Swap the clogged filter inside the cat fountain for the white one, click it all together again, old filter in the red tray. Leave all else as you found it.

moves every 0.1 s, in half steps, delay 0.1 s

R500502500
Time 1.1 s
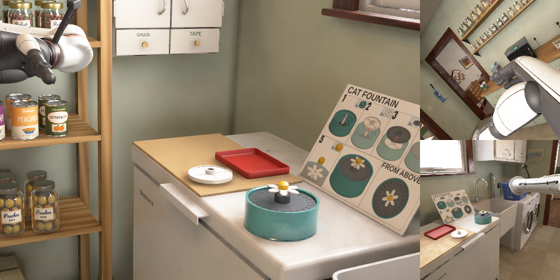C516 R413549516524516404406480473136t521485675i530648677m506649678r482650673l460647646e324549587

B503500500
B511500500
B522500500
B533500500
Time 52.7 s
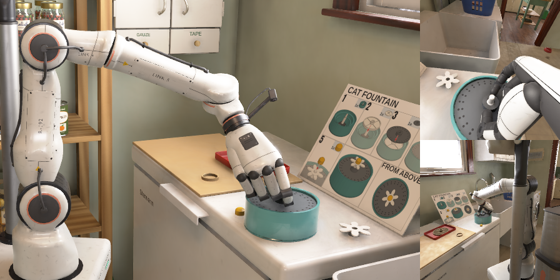C516 R549632585543590508519500402023t524535655i524596657m509564590r486559581l468559573e414549587

R499498499i500501500m500498510l501497508
R499482499t499495504i499506504m500500508r500500504l501498505
R500462500t495493509i498509509r500500503
R510440498499500504500m500501503r500500503l501500502
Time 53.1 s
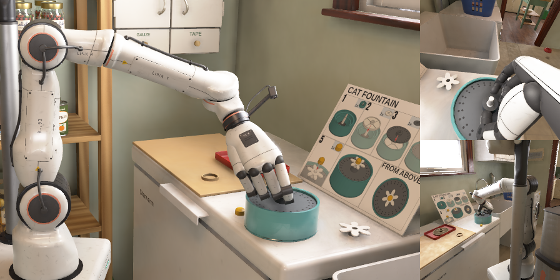C516 R549629585543590508519500402028t523532657i523601659m509562603r486557588l469557581e413549587

R527430495499498510500t497498504i499503504r500500503
R559458487496494519500t500499501m500500501r500500503l500500502
R588498481494492524500r500500503l500499502
R604528479491492527500t501499501
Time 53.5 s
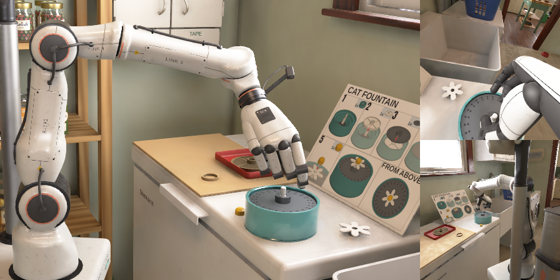C516 R557618583534594507522500402035t519528663i522606666m509562605r486557592l469557583e419549588

R601538479492494526500t502499501l501499501
R591546481492494523500t502499500
R586552484494492521500
R572554488495494520500
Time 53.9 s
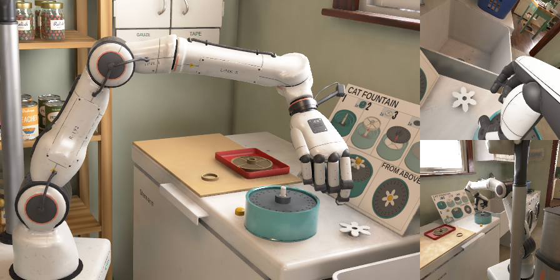C516 R577627579513599503527500404036t522527664i521606666m509562605r486557594l470555584e449558592

R551550493495494514500
R530538498495496509500
R510518498
hold
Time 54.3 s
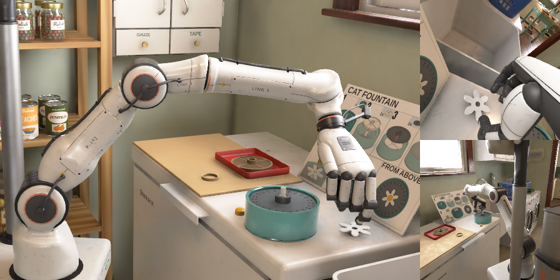C516 R586636577502600500530500405036t522527664i521606666m509562605r486557594l470555584e467569594

R499500499501500499500
hold
hold
R507510501500498500500
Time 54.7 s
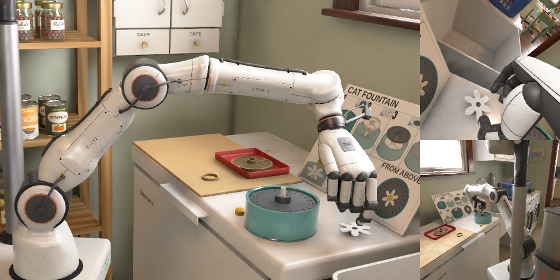C516 R586636577502600501530500405036t522527664i521606666m509562605r486557594l470555584e467569594

R516522501
R516532501500496500500
R508532500
R503528500
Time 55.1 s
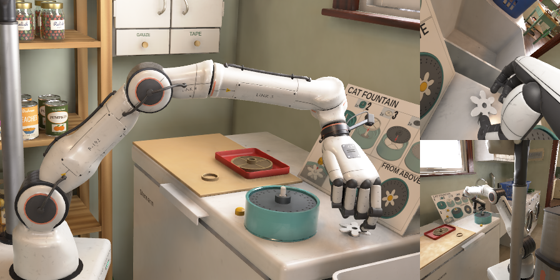C516 R589641577502600501532500405036t522527664i521606666m509562605r486557594l470555584e470571594

R500524500t501503495i501497495
R500516500t502509491i502492491
Rt502512492i502489492
R499504499t502510495i502490496
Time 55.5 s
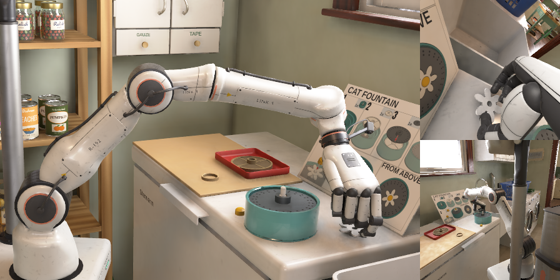C516 R590645577502600501533500405027t523533657i523600659m509562605r486557594l470555584e470572594

Ri500503500
hold
Rt500507499
Rt500504500
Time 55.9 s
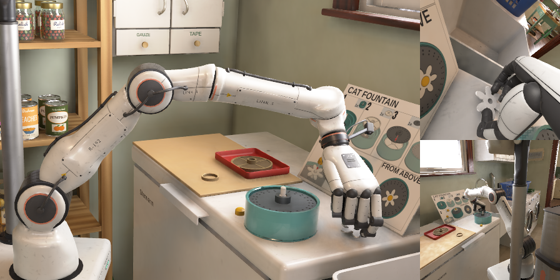C516 R590645577502600501533500405023t524538655i523603658m509562605r486557594l470555584e470572594

Rt500502500
Rt500504500
Rt500498499i500497499
Rt500500499i500494499m500500498r500500498l500500498
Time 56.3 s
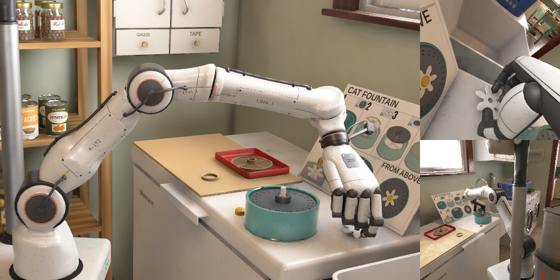C516 R590645577502600501533500405022t524540655i523604658m509562605r486557594l470555584e470572594

Rt500503498i501491498m500499495r500500496l501500496
Rt500506498i501492498r500500496l501501496
Rm500500495r500500496l501501496
Rm500500495r500500496l501501496
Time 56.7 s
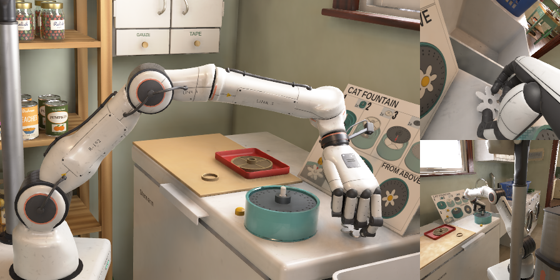C516 R590645577502600501533500405022t524538655i523601658m509561601r486557590l470556581e470572594

Rr500501496
Rm500500496r500501496l500501497
R497498500m500500496r500501496l500501497
R497484500
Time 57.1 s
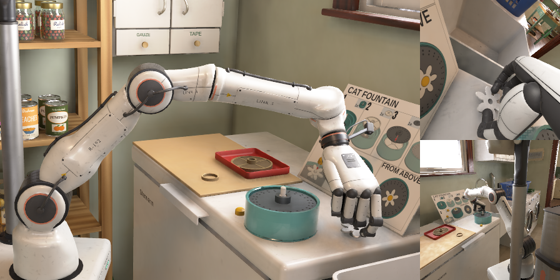C516 R590645577502600501533500405022t523538655i523601658m509562595r486557585l470557576e470572594

R497466500m500501496r500501496l500501497
R494442500
R487424502
R462422506m500502498r499502499l500501499
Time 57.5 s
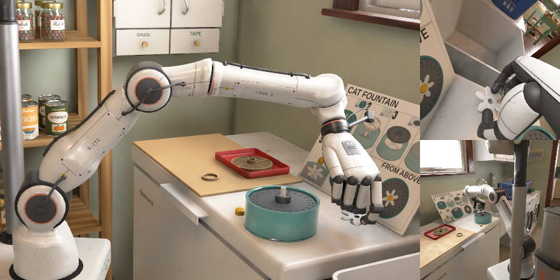C516 R589636578502600501532500405023t523538655i523601658m509563591r486558581l469559573e469571594

R438428511
R421440514
R413454514r500502499
R407464515
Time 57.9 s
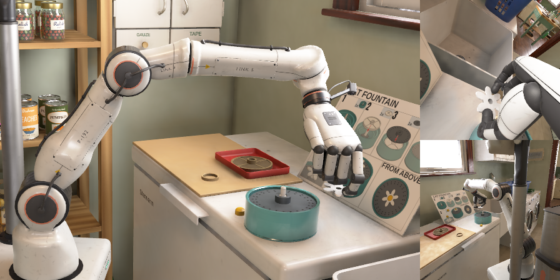C516 R575621580503600501533500405024t523538655i523601658m509564589r486560580l469560572e458562594

R406470513
R404482515
R409496516
R434514512
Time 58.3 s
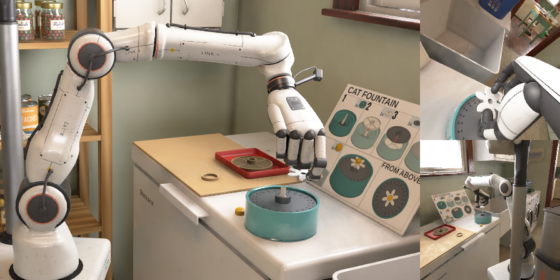C516 R555615583504600501533500405024t523538655i523601658m509564589r486561579l469560572e438553592

R461526507
R482522502
hold
hold
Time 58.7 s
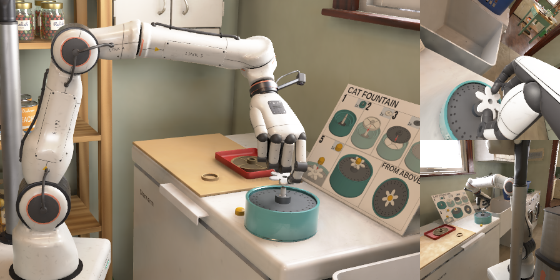C516 R548619585503600501533500405024t523538655i523601658m509564589r486561579l469560572e430551591

hold
R499504499499500499500
R497504503494500497500
R497506509490500496500
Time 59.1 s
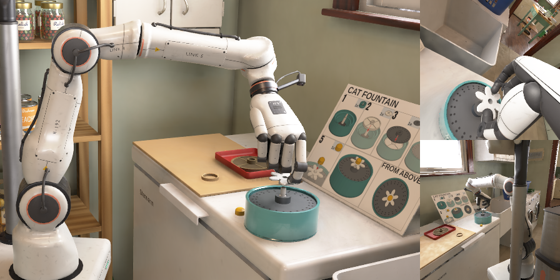C516 R548619584503600500532499405024t523538655i523601658m509564589r486561579l469560572e430551591

R497508509491500497500
R499510504
R500512500
R499514499
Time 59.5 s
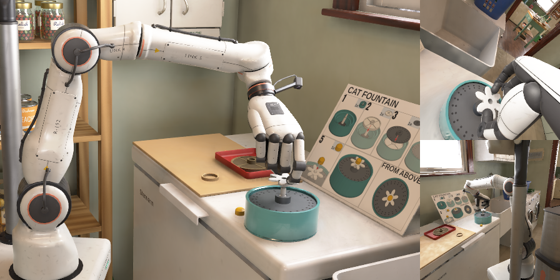C516 R548620586505600495532494406024t523538655i523601658m509564589r486561579l469560572e430551592

R499512499
R499510499
R500512500
R500512500
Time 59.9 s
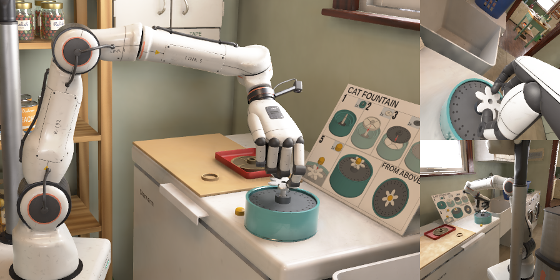C516 R548622586504600495532494406024t523538655i523601658m509564589r486561579l469560572e430551592

R500512500
R499510499
R499512499
R499510499
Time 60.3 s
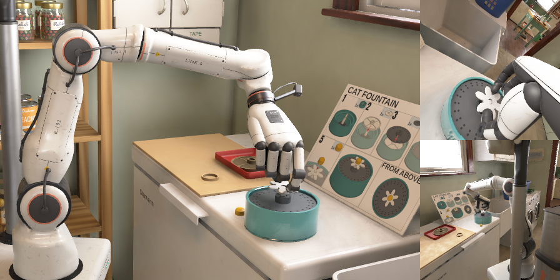C516 R548625586504600495532494406024t523538655i523601658m509564589r486561579l469560572e430551592

R499508499
hold
hold
R500504500t501506498
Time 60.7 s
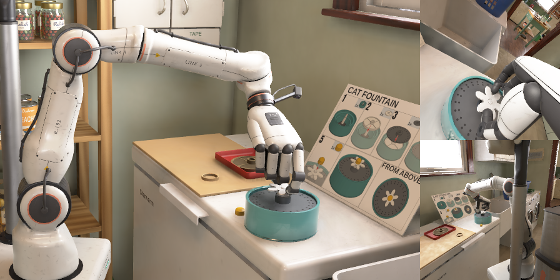C516 R548626585504600495532494406024t523538655i523601658m509564589r486561579l469560572e430551592

Rt500503501i500495500m500499504r499499502l501499502
R499506501t499496504i500500503m500497510r499499506l501498505
Rt500491506i499504505m500500511r500495510l502496509
Rt500490506i499505505m500498511r500497511l501497509
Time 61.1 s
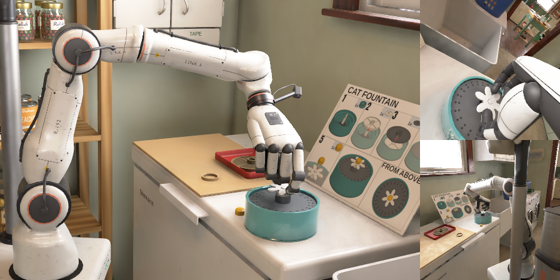C516 R548625585505600495532494406023t523537657i523601659m509562596r485560583l469558576e430551592

Rt498492504i499505504m500500508
Rt496497501r500500503
R499498499t497499501r500500502l500500502
R499484499
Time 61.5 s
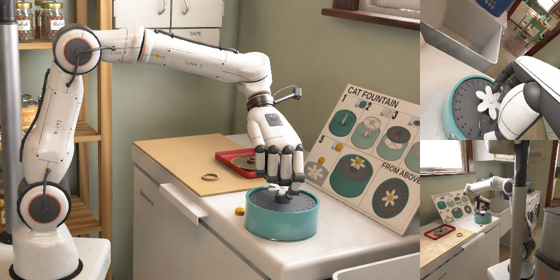C516 R548626586504600495532494406036t521527662i522607664m509562605r486557592l470555583e430551592

R500472497t502503495i501496495
R500480497504500493500t504510492i502491492
R500496497507498487500t503512493i502488493
R497502497508498486500t502509497i501489497
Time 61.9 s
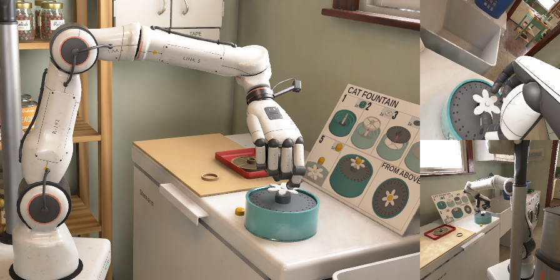C516 R548622585508600497532495406026t523534656i523600658m509562606r486557594l469555585e429551591

R497502494508500486500t501505499i501494499
R497504494509500484500i501495500
R498506496509500484500t501503500i501495500
R497506497509500484500t500502500
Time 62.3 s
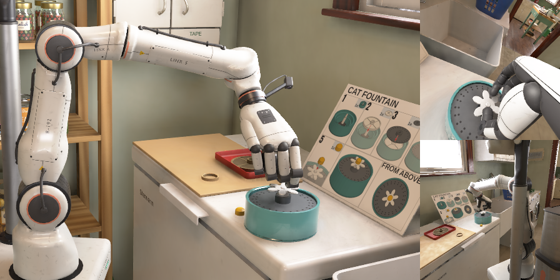C516 R548623585519598503533497406014t524541655i525591657m509562606r486557594l469555585e422550589

R497506497508500486500t500502500i500498500
R497506494508500486500t500503500
R498506496508500486500t500500499i500498499m500500499r500500499l501500499
R500508497504500490500t500501500i499500500m499500500r500501500l501500500
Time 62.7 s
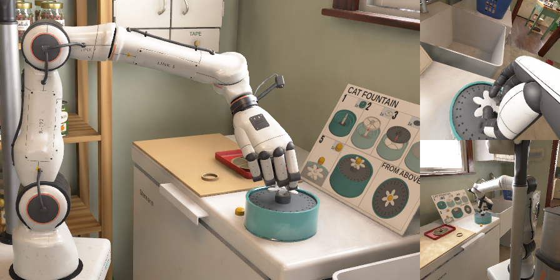C516 R549624585529595509532499405010t524544655i525588657m509562606r486557594l469555585e415549588

R500508497501500496500i500498499
R499514499t500501500i500501500r500500501
R499518499t500501500
R500524500
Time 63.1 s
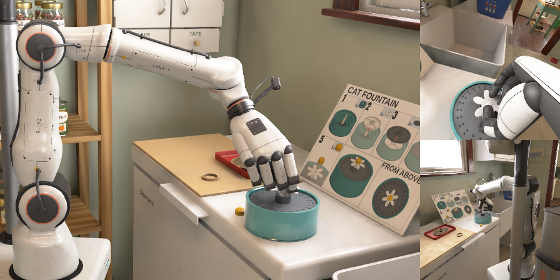C516 R549625584533594511533500405009t525545654i525587656m508562605r486557594l470555585e413549587

R500532500
R500540500t500502500i500498500m500500498r500500498l500500498
R500546500t499505500i500495499m501499495r500500496l501500496
Rt500507500i501494499r500500496
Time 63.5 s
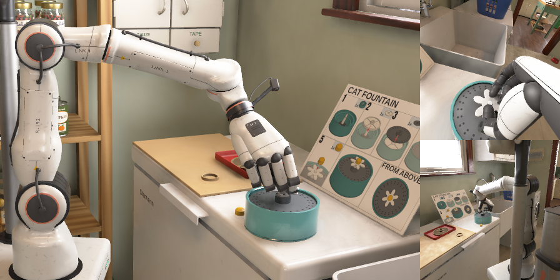C516 R549626584534593511533499406008t526545652i526587654m508562604r486557593l470555584e413549587

R499542499i500495500m500500495r500500496l501501496
Rm500500495r500500496l501501496
Rr500500496
R500538497t499503502i500499502m500500497l500500498
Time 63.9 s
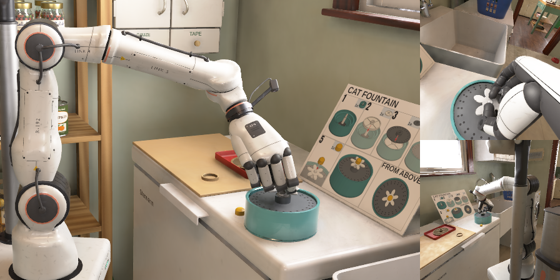C516 R549626585534593511533500406003t527548650i526583652m509562598r486557587l470556579e413549587

R500524497t498501503i499502503m500500501r500501500l501500500
R501504496t498496504i499506504m500500503r500500503l500500502
R500482497t497493504i498510504l501498504
R496464502500506500500t498492503i499510503m500500503r500500503l501498504
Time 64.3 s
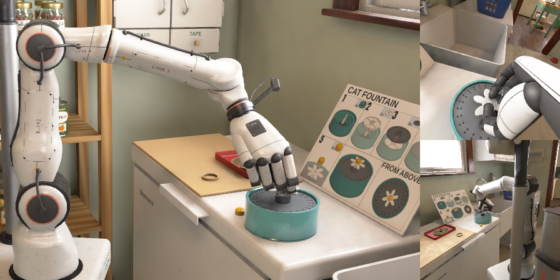C516 R549626584532594511532500405005t526547653i526585655m509561598r486557588l470556579e413549587

R474460517500516500500i499505501m500500503r500500503l500499503
R449478532500528500500m500500506r500500503l500500502
R438500540500532500500r499500503l500500502
R435518543499534501500l500501502
